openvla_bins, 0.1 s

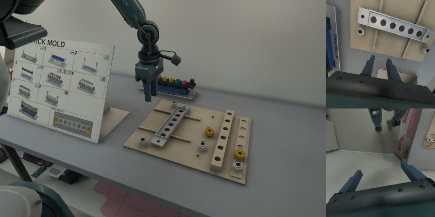R 61 6 -135, 0 84 54, 8 -54 84, 110. L -42 -46 693, 0 84 54, -41 50 -76, 34. Base. Camera 425, 0 -84 -54

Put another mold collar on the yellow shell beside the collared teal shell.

128 128 128 128 128 128 255 126 139 114 128 128 128 78 128 128 128
